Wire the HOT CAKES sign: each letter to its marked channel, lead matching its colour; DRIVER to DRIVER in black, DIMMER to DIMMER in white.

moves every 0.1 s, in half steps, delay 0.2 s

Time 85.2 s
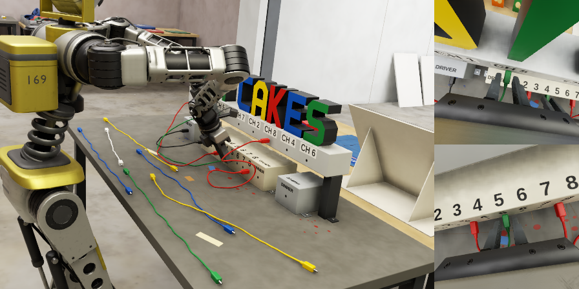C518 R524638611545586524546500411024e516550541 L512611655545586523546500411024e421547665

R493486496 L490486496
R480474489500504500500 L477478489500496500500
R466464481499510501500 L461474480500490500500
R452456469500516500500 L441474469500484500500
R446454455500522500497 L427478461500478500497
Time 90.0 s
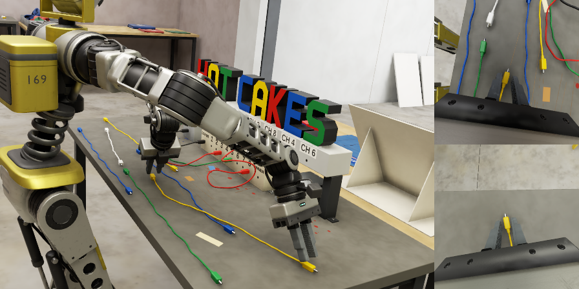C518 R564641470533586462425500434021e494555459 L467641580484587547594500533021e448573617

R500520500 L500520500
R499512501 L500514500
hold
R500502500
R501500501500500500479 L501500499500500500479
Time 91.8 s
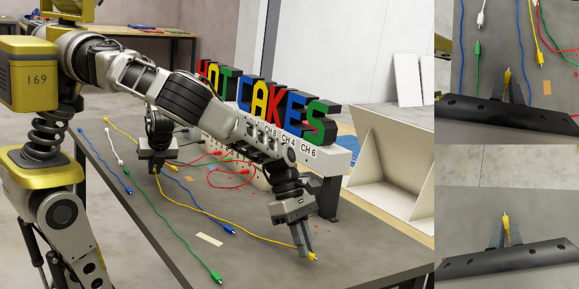C518 R563636473537587466431500427012e489555455 L468637580489587549597500522012e449568618

R478430581500478500500 L524418533500528500500e500426535
R475430584499476501500e503494500 L525418540501528501500e497402533
R474430586499476501500e512498508 L525418540501530501500e490402531
R476434587500476500500 L525428540500530500500e483424536
R477438588500476500500 L525438540500530500500e480452539
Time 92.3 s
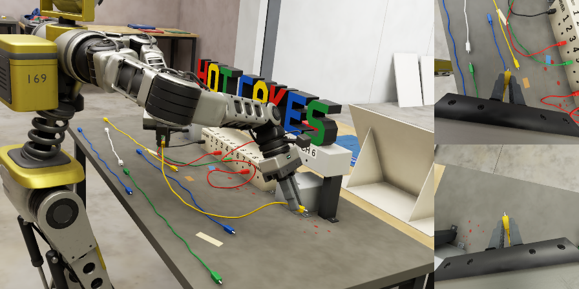C518 R557616494543586474449500414012e488555454 L474616588502586550600500497012e449547627

R474452594500476500500 L527456542500530500500e478466540
R472468600501474501500 L529472542500532500500
R470484604501470501500 L530486544500532500500
R468494607500470500500 L528496543500532500500
R468500610500470500500 L528500543500532500500
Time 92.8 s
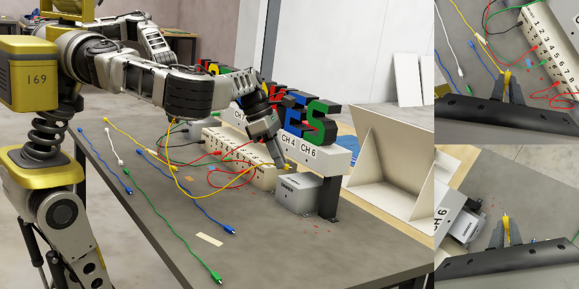C518 R550603519548587485470500405012e497552462 L482603599516587547595500468012e443538638

R466502611500470500500 L528502543500534500500
R466500611501470501500 L528508543500534500500
R466500611501468501500 L527518542500532500500e473520543
R468504610500468500500 L528536540500532500500e476532540
R468506610500470500500 L527552539500532500500e477536536
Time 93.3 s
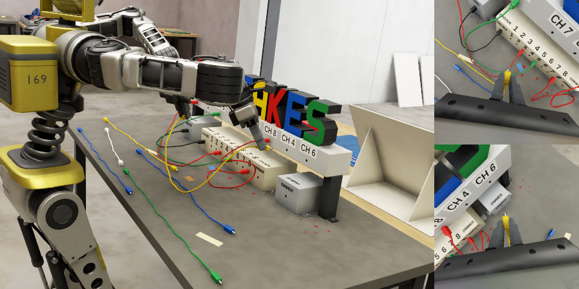C518 R541603549550587499498500400012e511548480 L489604610530587540581500441012e436538649

R468508610500470500500e532486585 L525566540500530500500e478538532
R465510610501470501500e525490590 L524576539500528500500e482540525
R465510610501470499500e520496590 L525580537500528500500e484540520
R468512607500470500500e512498589 L525578535501528499500e488538519
R476512598500472500500e508502576 L526568533500524497500
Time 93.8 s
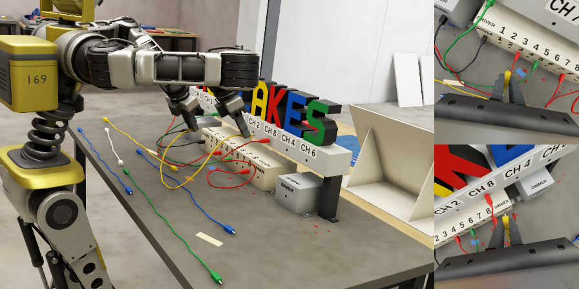C518 R532605579548587513526500404012e519546504 L496621621539587531561500421012e431549656

R488514585501478501500 L529556530499518499500
R503516564503484500500 L528540526500510500500
R515516542501490499500 L526526519500504500500
R519512521 L519512512500502500500
R516508509 L512506508
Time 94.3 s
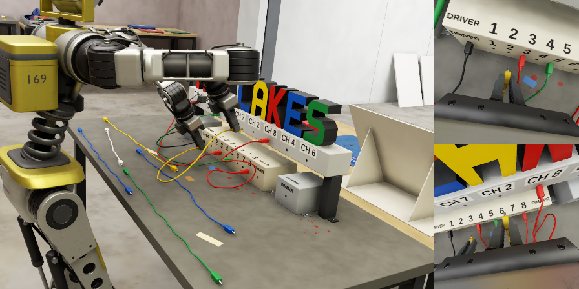C518 R529609601545587523546500411012e520548520 L504636629544586524547500412012e430556657

L506502503
R504500501 L503502500
hold
hold
hold
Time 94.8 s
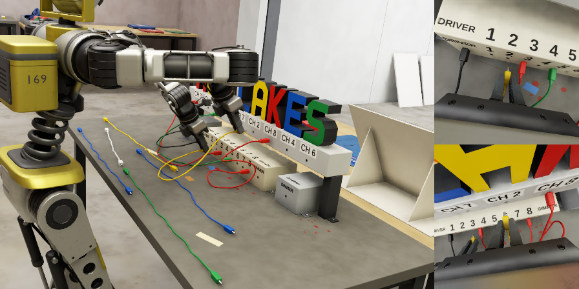C518 R531610604545586523546500411012e520548521 L506638631544587523546500411012e430557657

R511502497 L506500511
R523504497 L512502519
R524504501 L515502519
R520500505 L516500512
R514498508 L516498507
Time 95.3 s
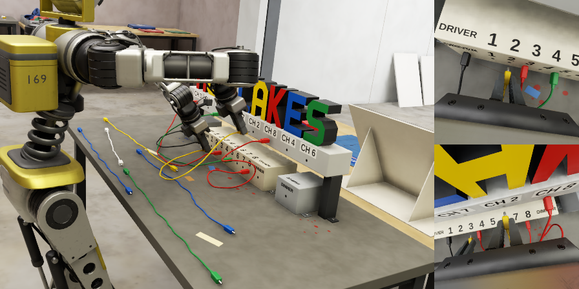C518 R535611603545586523546500411012e520549521 L508638634544587523546500411012e430557657

R514500508 L516500507
R517500511 L519500509
R523500511 L523498513
R527498512 L526500516
R529498513 L529500516
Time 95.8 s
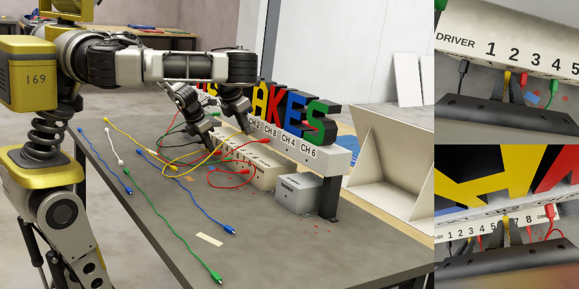C518 R538611605543587522547499412012e520549522 L511638635543587523546500411012e432558655

R529500513 L523500513
hold
hold
R510500504 L510500507
R499500499 L497500500
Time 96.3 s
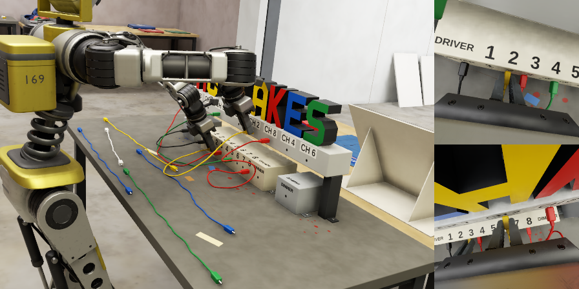C518 R539611605543588522547499412012e520549523 L512638635543588522546500411012e432558654

R497498497 L496500499
R497498497
hold
hold
R497498497500500500512 L497498500500500500512
hold
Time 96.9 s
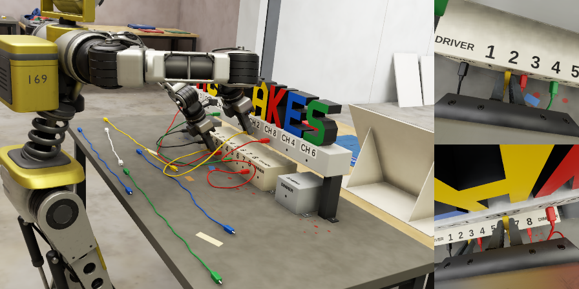C518 R539611605545586523547500412012e520549522 L512638635545586523546500411012e432558656

L496498499
hold
R500498500 L499498499
R497494497 L496492499
R489486495500502500500 L487480493500496500500
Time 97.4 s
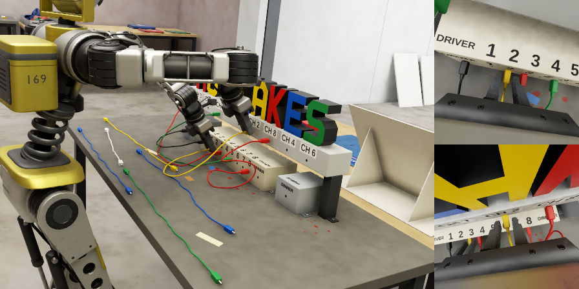C518 R538611605545586523547500412024e520549522 L511638635545586523546500411024e431558656

R478480488500504500500 L473468485500492500500
R466476481500508500500 L456460480500486500500
R450476472500512500500 L439456478500478500500
R438480466500518500500 L425458489500472500497
R431486465500524500500 L420466509500470500500
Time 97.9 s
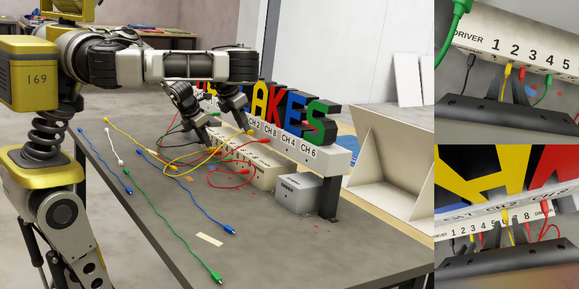C518 R534607602545586522544500410024e520547520 L505631632543586526551500414024e429553658

R430496475500528500497 L419476533500472503500
R433508489499528501500e494494547 L418486557500474503500
R441520502499530501500 L419492572500474500500
R449526513500532500500 L419496577500476500500
R455530518500534500500 L420496579500476500500
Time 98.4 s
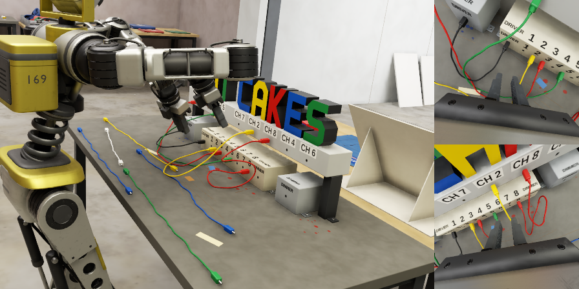C518 R515605596549586511521500402021e519545528 L482623639535586537573500431021e415547668

R461530518500534500500 L423496579499472501500
R464528515500534500500 L424498577500470503500e427492522
R466524512500532500500 L427500577501466501500e427490519
R468524511500532500500e477506550 L430498577500464500500
R466524509501532501500e476494549 L430500577500462500500
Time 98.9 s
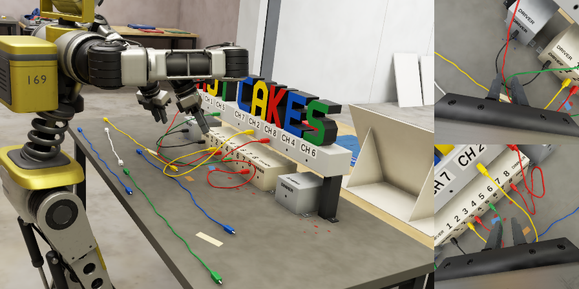C518 R503613600550586495489500401021e514551545 L461622660524587544588500452021e393545677

R468524511500534500500e473490549 L430500577501462501500
R469524509500534500500e473500546 L430500577501462501500
R468524511500532500500e474508539 L430502577500462500500
R466524509501532501500e474506539 L431502576500462500500
R466524509501532501500e474508536 L430506574500462500500
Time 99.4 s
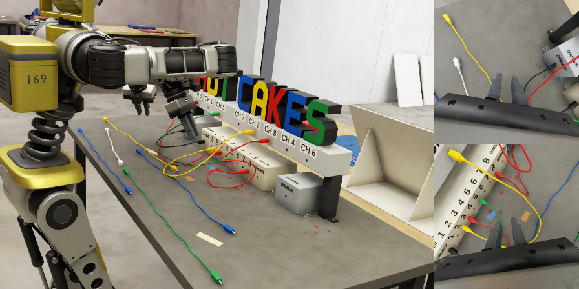C518 R495619603546586480460500409021e507551558 L442622681507587550599500485021e374546678

R466526509500532500500e473516535 L431510576500462500500
R466530509500532500500 L430520574500462500500
R466526512500534500500 L430522574501464501500
R466528509501534501500 L430526574501464501500
R468530508501530501500 L431530573500462500500
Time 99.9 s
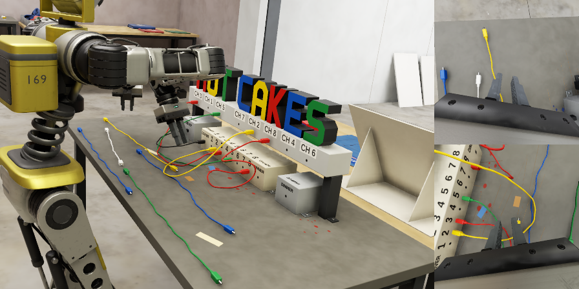C518 R486626605538586467434500425021e500556567 L423625702490587549598500521021e362549677

R473528505500526500500 L434530570500464500500
R483528498500522500500 L438530565500470500500
R493528487500516500500 L449528557500478500500
R501526482500508500500 L462528544500488500500
R505518483 L474522530501494501500
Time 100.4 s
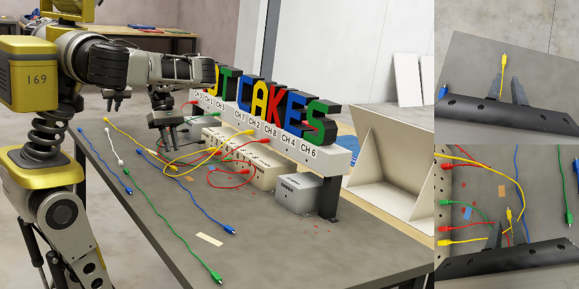C518 R479633606529586459418500443021e497562570 L407632719476587544588500548021e359552676

R507512487 L484514517
R504506493 L493508507
R501504496 L497504503
hold
hold
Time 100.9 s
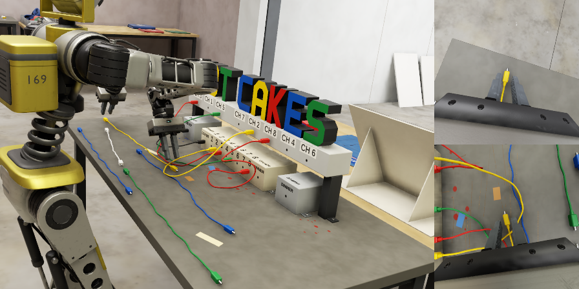C518 R480638603527586458416500446021e498564567 L400638727473586542584500554021e359554676

hold
R510506493500498500500 L500506503
R517514485500494500500 L500516506
R512526487 L499526504
R503532497 L499532501
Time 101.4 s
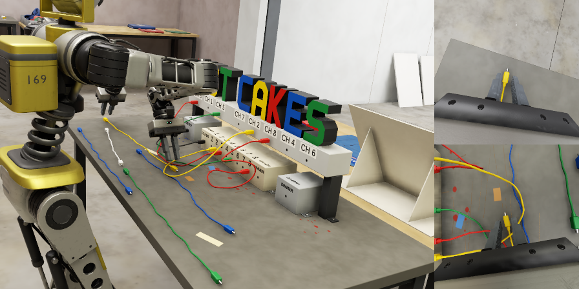C518 R481639601528586458417500444021e500565566 L400639727473586542584500554021e360554676

R499526504 L500526500
R496516507 L500516500
R496508504 L500508500
R497504503
hold
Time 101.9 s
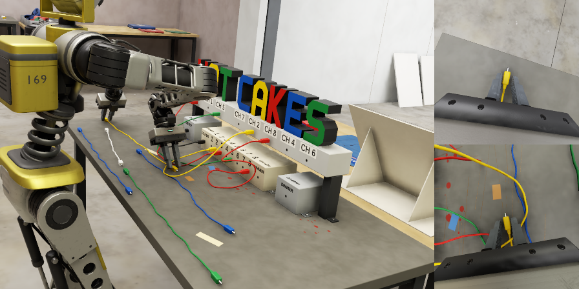C518 R481645601529586459417500444021e498568567 L400645727473586542584500554021e363556677

L500500500
R500500500500498500479 L500500500500500500479
hold
R500500500500500500500
hold
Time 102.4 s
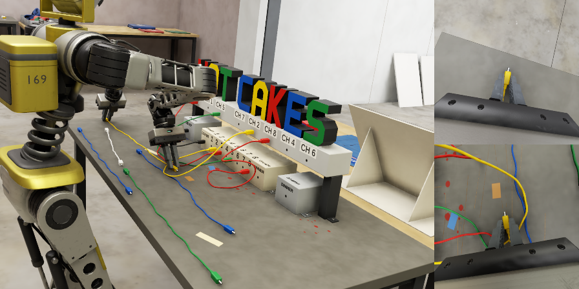C518 R481645602529586459418500443012e498568567 L400645727473586542584500554012e363556677

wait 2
R504494493 L504494493
R507486484 L509488481
R512470476500498500500 L519476466
R515454467500494500500 L527468451500504500500
R515438464500490500500 L536462438499508499500
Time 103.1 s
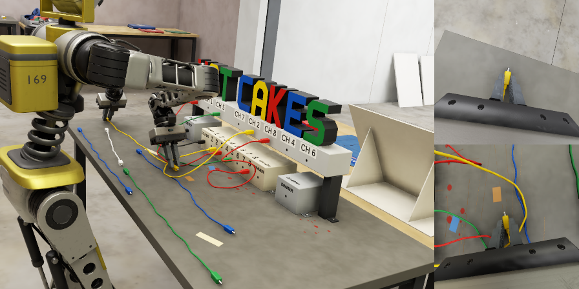C518 R483642599529587459418500443012e501565564 L402642723473586542584500554012e362555677

R513424466500486500500 L542458429500512500500
R511420474499482501500e522426480 L547458427500516500500
R507422484499478501500e510422487 L549460428500520500500
R504436498499474499500e503440491 L552458433500524500500
R505452513499470499500 L555458442500526500500e516490504
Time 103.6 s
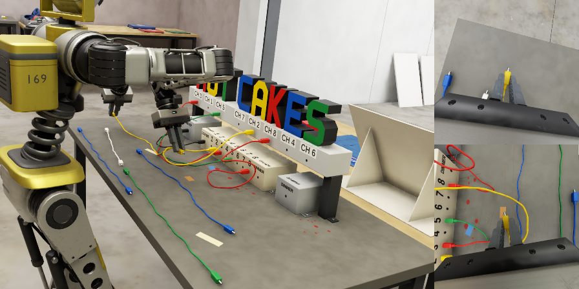C518 R486622591534587464427500431012e508549557 L414631705479586546591500542012e361552676

R505464530499468499500 L560456454499530501500e523482505
R505476541500466500500 L563454466499534501500e526478505
R504484545500464500500 L564456473500536500500
R506486547500462500500 L564454476500538500500
R504490545500462500500 L564460476500538500500
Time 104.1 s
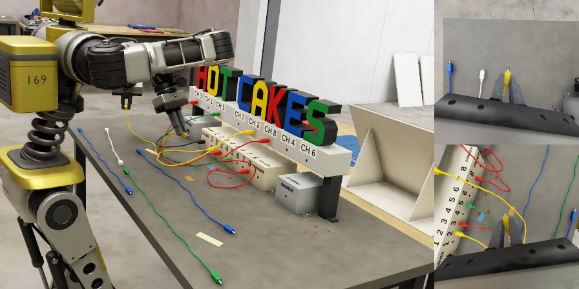C518 R487613599544586476452500413012e506542559 L430619693493586550599500514012e367548677

R504494545501464501500 L567468475499538499500
R503498547501464501500 L567480475499538499500
R503500547500462500500 L566490474500538500500
R501500545500462500500 L566498474500538500500
R501502545500464500500 L566500474500540500500
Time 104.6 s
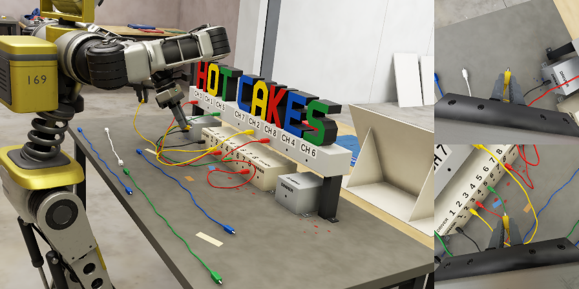C518 R488612611549587492485500401012e503540562 L448612686511587549598500479012e375545678

R503506547500464500500 L566500474500540500500e534490499
R501512545500464500500e501514501 L566500474500538500500
R503518544501464499500e502524504 L566496474499538499500
R503524544503464500500 L564496473499538499500
R501528545501464501500 L564492473500538500500
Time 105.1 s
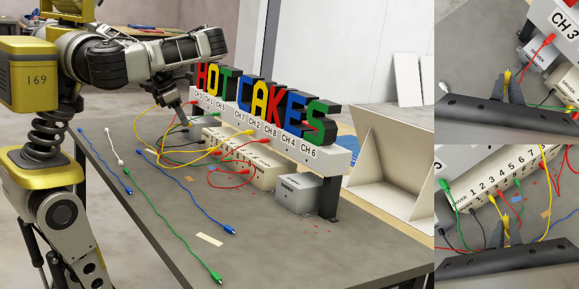C518 R488614622550587507515499401012e502541564 L464612680525587543586501448012e383543678

R504534542500466500500 L563490471500538500500
R511546538500472500500 L564486473501538499500
R519556535500480500500 L563488474500536500500
R529564530500490500500 L563490477500532500500
R536562529500496500500 L560496483499528499500
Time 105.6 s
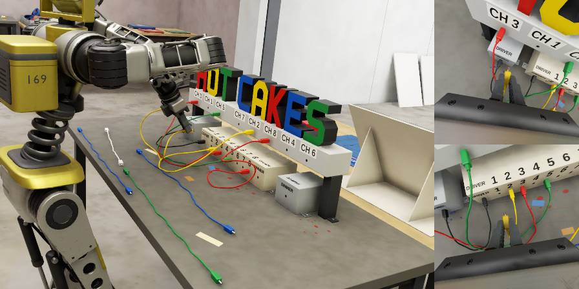C518 R491625634545587522545500411012e501549566 L483609672540587530560500420012e394542676

R536548526 L552504491499520499500
R530534523 L542508499500510500500
R522518518 L530508503
R513510510 L518506504
R506502505 L509504503
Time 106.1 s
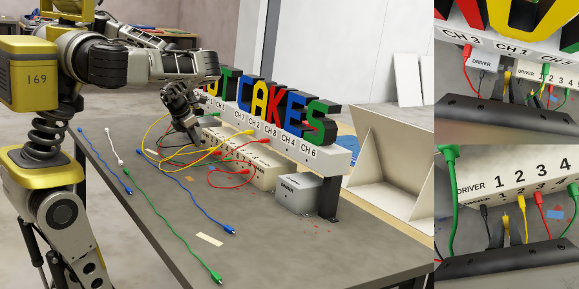C518 R499637640545587523546499411012e499557568 L495610669544587523547500412012e402543674

hold
hold
R500500500 L500500500
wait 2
R511502500 L506502511
R523504499 L513504521
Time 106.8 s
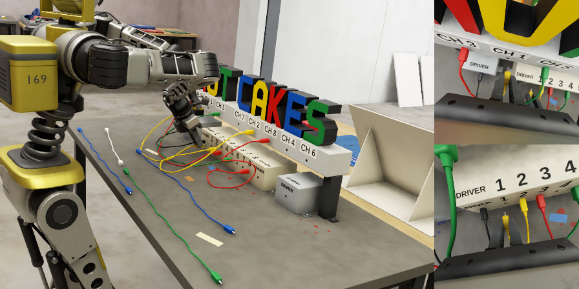C518 R500637642545587523546500411012e499558568 L497610670544587523547500412012e405544673

R524504501 L516504518
R520502505 L516502512
R516500507 L514500508501500499500
R514500508 L514500508
R517500511 L519500509
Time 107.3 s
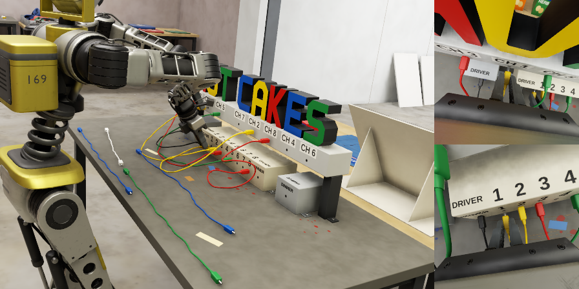C518 R506638642544587523546500411012e499559567 L500611674544587524547500412012e407545672

R523500513 L523500513
R526500513 L524500515
R529500513 L524500515
R524500512
hold
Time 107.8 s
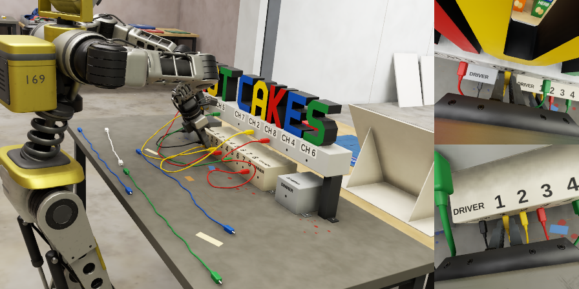C518 R507638643543587522546499411012e499560568 L502611675543587523547501411012e410546671

hold
R509500505 L509500505
R499500499 L497500500
R497500497 L496500499
R497500497 L496500499
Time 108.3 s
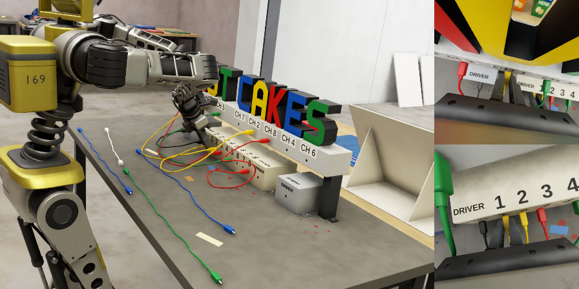C518 R507638643544587523546500411012e499559568 L502611675544587523547500412012e409546672

hold
R497500497500500500500
hold
R497500497500500500512 L496500499500500500512
hold
hold
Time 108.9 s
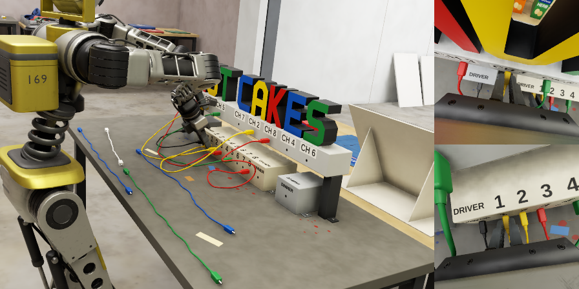C518 R507638643545586523547500412014e499559567 L502611675545586524547500412013e408546672

hold
R500500500
R497494497 L499496499
R491486495 L496490499
R481474488500506500500 L487486496
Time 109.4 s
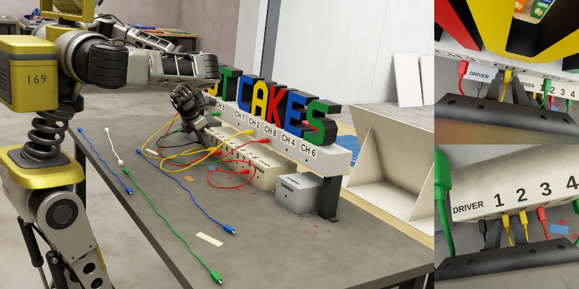C518 R507637643545586523547500412024e499559567 L502611674545586524547500412024e408546672

R467464480500512500500 L479482494499498501500
R451456467500520500500 L464478488499494501500e471478508
R441456455499526501497 L453476483500490500500e463474510
R436460451499532501500 L439480481500486500500
R439468451500536500500 L429486482500482500497
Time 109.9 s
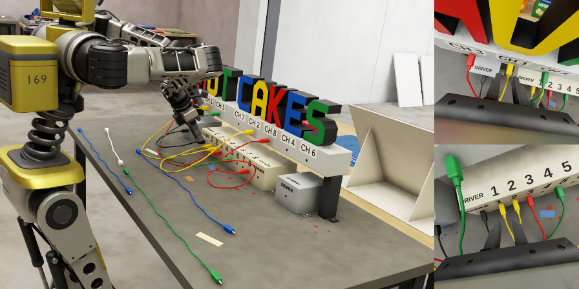C518 R497628636547587517534500406021e500552567 L494606672543586525550500413024e402541674

R443480452500538500500 L426494491500480500500
R449488455500538500500 L426502499500478500500
R451494462500538500500 L432512510499474501500
R452494469499538501500 L437520517499472501500
R460496473499538501500 L441526527500472500500
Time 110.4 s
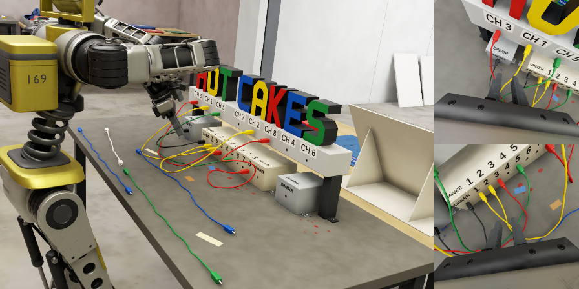C518 R482622624550586501500501400021e497550570 L475605671538586533566500425021e388540677

R468498473499538499500 L444526533500472500500
R474500470499538499500 L447526535499470501500
R478502468500538500500 L449526537500470503500
R478502471500538500500 L451526534501470501500e480506501
R477500472500538500500e493498507 L454524528500472500500
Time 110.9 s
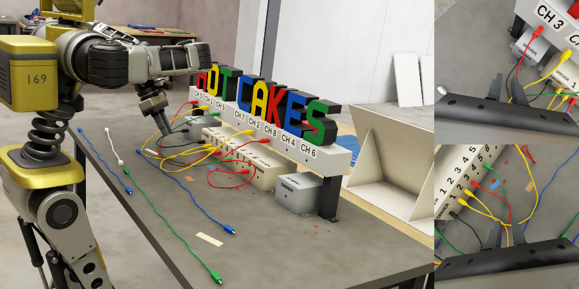C518 R473622616548586484469500405021e493552574 L461611678529587541582499443021e380543678

R475500474500538500500e490488507 L455522527500472500500
R474500475500536500500e492494506 L455524524500470500500
R473502480500536500500 L458522521500470500500
R471506481499538501500 L460522520500470500500
R470512482500538500500 L460522520500470500500
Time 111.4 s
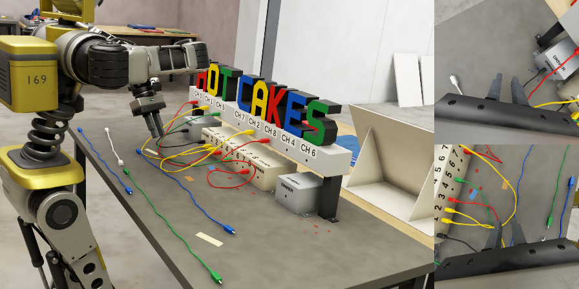C518 R466622609539586468435500424021e491553575 L448618686515587548596500470021e374546678

R468520484500538500500 L459524517500470500500
R467524488500538500500 L462524511500472500500
R463528493500538500500 L463524507501472501500
R462530497500536500500 L466522504500472500500
R463530498501536501500 L469522501500472500500
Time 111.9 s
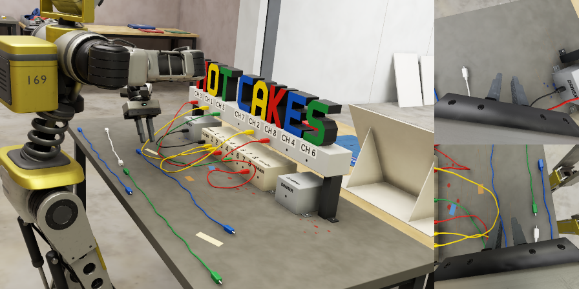C518 R457627605525586456413500451021e488559577 L437624690502586550600500497021e371549678

R466526498501534501500 L475520501500476500500
R469522498500530500500 L480516498499480501500
R476516502500520500500 L487510496499486501500
R485512505500512500500 L494506497500492500500
R493506502500506500500 L497502497
